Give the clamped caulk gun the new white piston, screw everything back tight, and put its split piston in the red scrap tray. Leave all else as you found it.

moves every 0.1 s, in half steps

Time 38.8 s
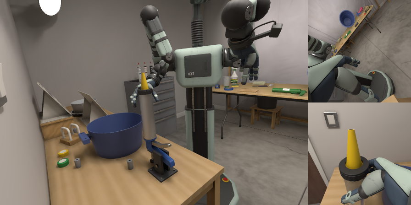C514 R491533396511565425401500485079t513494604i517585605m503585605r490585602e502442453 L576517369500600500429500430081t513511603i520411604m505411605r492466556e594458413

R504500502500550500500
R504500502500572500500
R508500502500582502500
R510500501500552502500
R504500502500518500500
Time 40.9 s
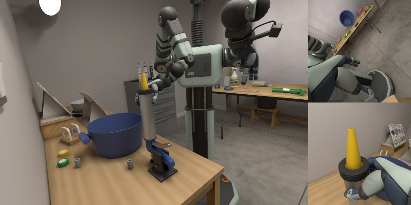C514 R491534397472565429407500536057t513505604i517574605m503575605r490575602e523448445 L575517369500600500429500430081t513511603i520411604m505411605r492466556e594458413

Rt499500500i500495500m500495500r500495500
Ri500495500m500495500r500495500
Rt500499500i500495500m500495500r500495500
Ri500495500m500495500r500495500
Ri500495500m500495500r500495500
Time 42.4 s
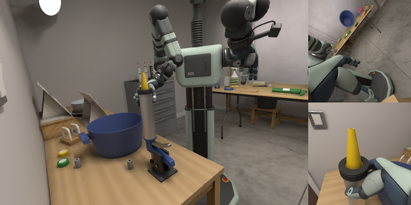C514 R491534396503565424400500495046t514507605i518566606m504566605r490563602e514444449 L575517370500600500429500430081t513511603i520411604m505411605r492466556e594458413

R500500504500452498500
R502500504500458498500
R504502504500458498500
R504502506500460498500
R504502506500462498500
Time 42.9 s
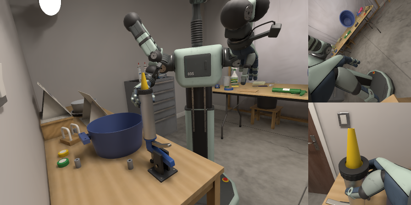C514 R491534396531564430409499459046t514508605i518567605m504567605r489563602e480445462 L575517369500600500429500430081t513511603i520411604m505411605r492466556e594457413

R504500504502464498500
R504500504502464498500
R506500504500462498500
R506500504500460498500
R504500502502442498500t499520497i499484497m500490498r501495499
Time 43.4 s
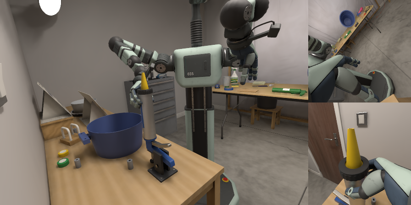C514 R490534396553565445428499431046t513508605i518566605m504567605r489564602e450465488 L575517369500600500429500430081t513511603i520411604m505411605r492466556e594457413

R504500502502422498500
R504500502500412498500
R504500502500406498500
R504498502500400498500
R506498502502396498500
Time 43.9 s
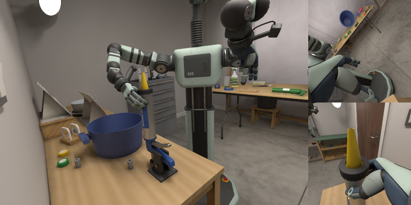C514 R491534395576565501502499400046t513508605i517567605m503567605r490564602e446474488 L575517369500600500429500430081t513511603i520411604m505411605r492466556e594457413

R506498502502396500500
R508498504502396500500
R508498504502396498500
R508500506502396498500
R506500508502420500500
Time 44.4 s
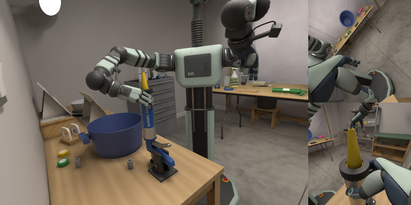C514 R491534395545565561581499441046t512508604i517566605m503567605r490564602e458483454 L575517369500600500429500430081t513511603i520411604m505411605r492466556e594457414

R503500510502458500500
hold
hold
hold
Rt500510499i500492499m500495499r500498500
R499500512502500500500t500499500i500499500m500499500r500499500
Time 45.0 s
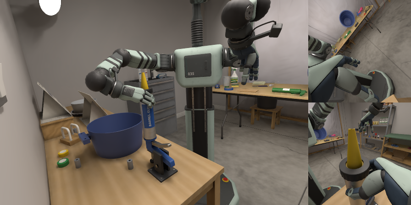C514 R492534395539565565586499450047t512508604i517566605m503567605r489564602e463487448 L575517369500600500429500430081t513511603i520411604m505411605r492466556e594457414

R497500512502502500500i500501500m500501500r500501500
hold
R499498510502502502500t500499500i499500500m501500500r501500500
R499500510502508502500t500498500i500499500m500499500r501500500
R497500510502542502500t500495500i500504500m500504500r501504500
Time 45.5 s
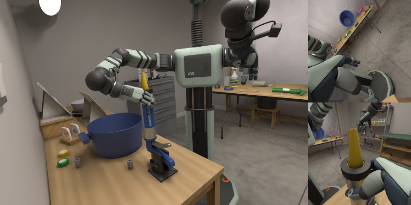C514 R491534396541565564584499446052t512506604i517569605m503571605r489567602e461486450 L575517369500600500429500430081t513511603i520411604m505411605r492466556e594457414

R495498512502580500500t501493500i500509500m500508500r500512500
R493496514502598500500t501491500i500514499m500513499r500517499e443442621
R495498514502600500500t501491500i500512500m500511500r500514499
R499500512500600502500r500507500
R502498508500598502500t500498500
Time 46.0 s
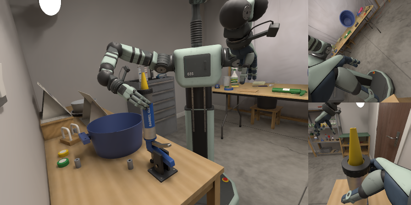C514 R491534397576564513516500401079t513494604i517586605m503584605r490585602e448474481 L575517370500600500429500430081t513511603i520411604m505411605r492466556e594458413

R506500506500598502500i500499500
R506500508500596502500
R506500508502590502500
R506500508502584502500
R506498506500572502500
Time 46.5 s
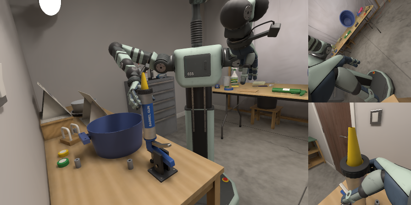C514 R491534397560565452437501423078t513494604i517585605m503585606r490586602e447470493 L575517370500600500429500430081t513511603i520411604m505411605r492466556e594458413

R506498504498556502500e553424417
R506500502500540502500
R506500502500536502500
R506498502500536500500
R508498502500536500500
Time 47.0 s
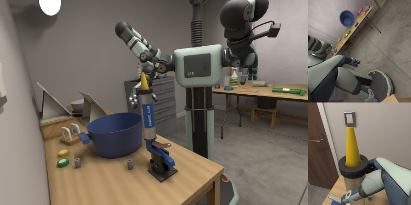C514 R491534397535565432411500454078t513494604i517585605m503585606r490586602e470448469 L575517369500600500429500430081t513511603i520411604m505411605r492466556e594458413

R508498502500538500500
R506498500500542502500
R506498500500546502500e641502438
R504500502500548500500
R504500502500554500500
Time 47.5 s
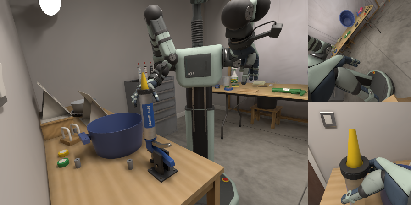C514 R492533397507565424400500491078t513494604i517585605m503585606r490586602e509443451 L576517369500600500429500430081t513511603i520411604m505411605r492466556e594458413

R506500500500572502500
R510500499498578502500
R510500501498550500500
hold
hold
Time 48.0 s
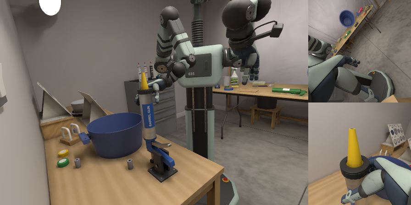C514 R492534396471564429407500537078t513494604i517585605m503585606r490586602e525448446 L576517369500600500429500430081t513511603i520411604m505411605r492466556e594458413

hold
hold
Rt500501500i500499500
Rt500504500i500496500m500497500r500496500
Rt500505500i500495500m500496500r500495500
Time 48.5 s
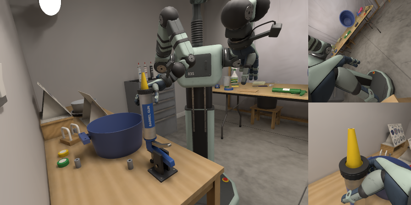C514 R492534396472564429407500537076t513496605i517583605m503584606r490585602e525448446 L575517369500600500429500430081t513511603i520411604m505411605r492466556e594458413

Rt500505500i501495500m500496500r500495500
Rt500504500i501495500m500496500r500495500
Rt500505500i500495500m500496500r500495500
Rt500505500i500495500m500495500r500495500
Rt500505500i500495500m500495500r500495500
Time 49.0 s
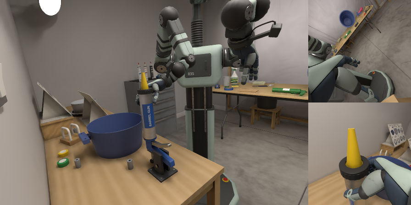C514 R492534396472564429407500537059t513504605i518574605m503577606r490575602e525448446 L575517369500600500429500430081t513511603i520411604m505411605r492466556e594458413

Rt500504500i500495500m500495500r500495500
Rt500504500i500495500m500495500r500495500
Rt500504500i500495500m500495500r500495500
Rt500504500i500499500m500495500r500495500
Rt500499500m500495500r500495500
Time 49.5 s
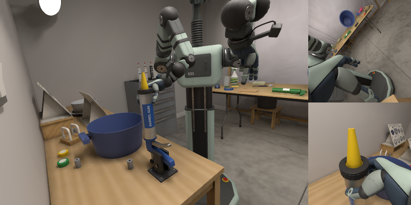C514 R492534396472564429407500537050t513507605i518570605m503570606r490568602e525448446 L575517369500600500429500430081t513511603i520411604m505411605r492466556e594458413

Rt500502500i500499500m500499500r500496500
Rt500510499i500494499m500498499
Rt501519498i500489499m500496499
Rt501523497i499488499m500494499r500497500
R496498502500470500500
R490498503502430500500t502523496i499486498m500492498r500496499
R490500505500424498500m500492499
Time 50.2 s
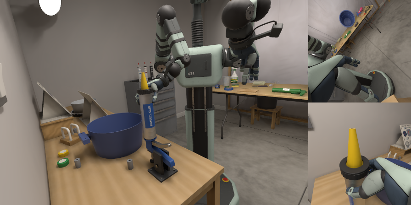C514 R492533396490565425401499513047t513510605i517569605m503569605r489566602e519445448 L576517369500600500429500430081t513511603i520411604m505411605r492466556e594458413

R494500504500440498500
R496500502500452498500
R498500502500458498500
R500502504500458498500e339514559
R500502502500460498500
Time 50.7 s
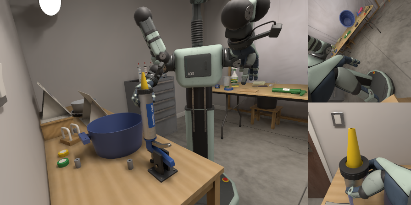C514 R491533396525565428405500467047t514510605i517569605m503569605r490565602e489443458 L575517369500600500429500430081t513511603i520411604m505411605r492466556e594458413

R500502502500462498500t500522496
R502500502500464498500
R502500502500464498500
R502500502502462500500
R504500500502456500500
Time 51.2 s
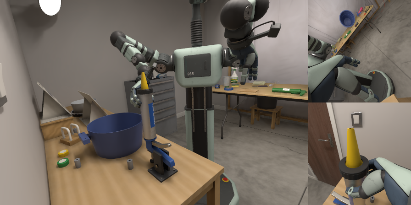C514 R491533396546565439421500439047t513510605i518569605m503569605r490565602e453461485 L575517369500600500429500430081t513511603i520411604m505411605r492466556e594458413

R504500498502440498500
R502500498500422498500
R502500498500410498500
R504500498500406498500
R504498498500404498500
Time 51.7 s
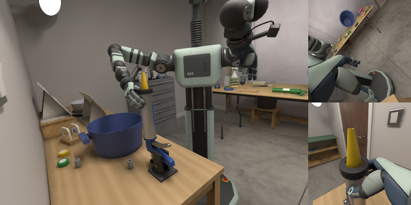C514 R490533396574564482477499403047t513510605i517569605m503570605r489565602e446474492 L575517369500600500429500430081t513511603i520411604m505411605r492466556e594458413

R506498498502400500500
R508498498502396500500
R510498499502396500500
R510500501502396500500
R512500503502398500500
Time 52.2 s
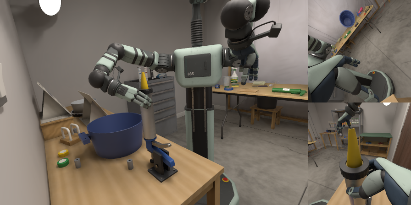C514 R491533396558565549565499424047t512510605i517569605m503570606r489566602e455479460 L575517369500600500429500430081t513511603i520411604m505411605r492466556e594457414

R510500505502424500500
R507500510504464500500
hold
hold
Rt501520496m501491498r501496500
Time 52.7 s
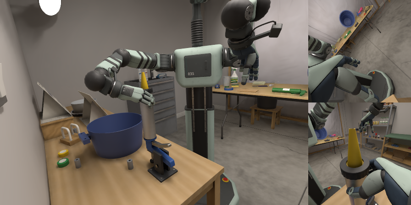C514 R491533396538565566587499450047t512511604i517569605m502570605r489566602e462487448 L575517369500600500429500430081t513511603i520411604m505411605r492466556e594457414

Rt500509499i500493499m501496499r500498500
R505500510502502500500t500499500i500499500m500499500r500499500
Ri500501500m500500501r500501500
R503500510502502500500m500501500
R502500508504502502500t500499500r500501500
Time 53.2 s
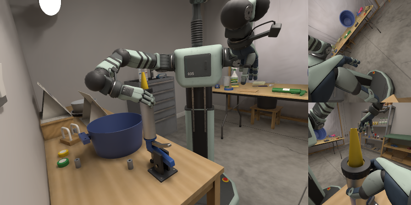C514 R491533396539565565586499449050t512509604i517572605m503573606r489569602e462487449 L575517369500600500429500430081t513511603i520411604m505411605r492466556e594457414

R502500506504510502500t500498500i500501500m500501500
R500500508502544502500t500494500i500504500m500504500r501504500
R497498510502580502500t501491500i500509500m500508500r501510500
R497496512502600500500t501490500i500510500m501510500r501514500e445438619
R499496512502602500500t501490500i500510500m501510500r500511500e453454627
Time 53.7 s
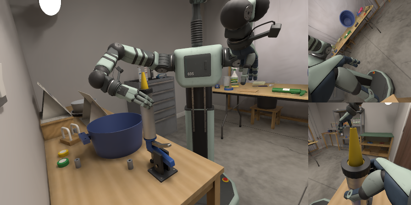C514 R491533397566564539551500414068t512500604i517580605m503581606r490579602e453476467 L575517369500600500429500430081t513511603i520411604m505411605r492466556e594457414

R503498512502600502500i500505500m501505500r500506500
R504500508500600502500i500501500m500501500
R504500508500598502500
R506500508500596502500
R506500508500590502500
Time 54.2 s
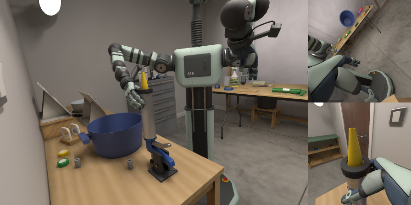C514 R491534397571564472463501407079t513494604i517585605m503585606r490585602e446474495 L575517370500600500429500430081t513511603i520411604m505411605r492466556e594458413

R506500508502584502500
R506498506500574502500e538434432
R508498502498554502500
R506500500500540502500
R504500502502536502500
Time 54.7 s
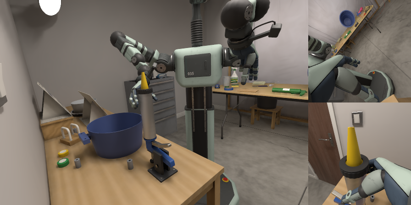C514 R491534397543565437417500444079t513494604i517585605m503585606r490585602e457457480 L575517369500600500429500430081t513511603i520411604m505411605r492466556e594458413

R506498504500536500500
R508498502500536500500e652438389
R508498502500540502500e668460396
R506498500500544502500e671482414
R506500500500546502500
